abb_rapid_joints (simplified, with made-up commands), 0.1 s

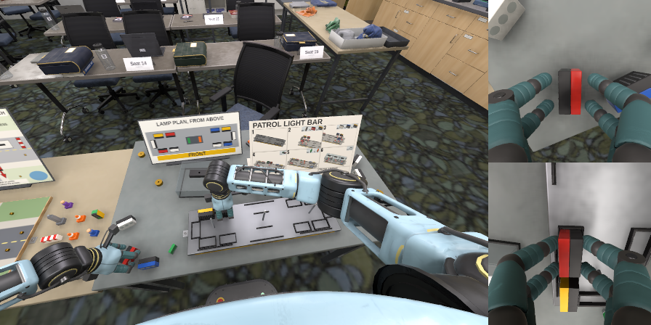R joints 51 11 -82 85 52 -86 -111, 400 21 904, -1 0 -100, -100 -5 1, 20, tips 19 -17 130, 19 20 131, -19 18 131, -19 -18 131. L joints 75 93 -127 124 -135 35 -63, 297 351 885, 24 -11 -97, -43 -90 0, 39, tips 19 28 130, 19 -28 131, -19 -28 131, -19 27 131. Torso joints 843. Base. Camera 126 -9 1535, 60 -9 -79, -15 -99 0
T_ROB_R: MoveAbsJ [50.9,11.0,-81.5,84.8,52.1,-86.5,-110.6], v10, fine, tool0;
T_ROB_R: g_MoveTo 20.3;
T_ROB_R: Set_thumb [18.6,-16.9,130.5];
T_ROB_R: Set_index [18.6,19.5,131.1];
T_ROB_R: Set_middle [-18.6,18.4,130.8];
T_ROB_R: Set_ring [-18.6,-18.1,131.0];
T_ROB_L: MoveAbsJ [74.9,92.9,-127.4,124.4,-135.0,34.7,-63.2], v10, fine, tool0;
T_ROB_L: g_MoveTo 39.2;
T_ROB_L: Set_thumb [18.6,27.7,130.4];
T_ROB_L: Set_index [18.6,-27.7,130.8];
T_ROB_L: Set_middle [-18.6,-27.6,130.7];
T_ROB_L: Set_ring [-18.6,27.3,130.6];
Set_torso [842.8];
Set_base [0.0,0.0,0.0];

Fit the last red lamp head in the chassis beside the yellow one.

T_ROB_R: MoveAbsJ [50.8,11.0,-81.6,84.6,52.1,-86.3,-110.7], v10, fine, tool0;
T_ROB_R: g_MoveTo 5.2;
T_ROB_R: Set_thumb [18.6,-4.8,126.3];
T_ROB_R: Set_index [18.6,-1.4,122.7];
T_ROB_R: Set_middle [-18.6,-0.9,122.7];
T_ROB_R: Set_ring [-18.6,0.7,123.1];
T_ROB_L: MoveAbsJ [74.5,91.9,-127.8,123.5,-135.7,33.8,-62.1], v40, fine, tool0;
T_ROB_L: Set_index [18.6,-27.8,130.8];
T_ROB_L: Set_middle [-18.6,-28.2,130.6];
T_ROB_L: Set_ring [-18.6,27.4,130.5];
Set_base [-0.2,-0.2,0.0];
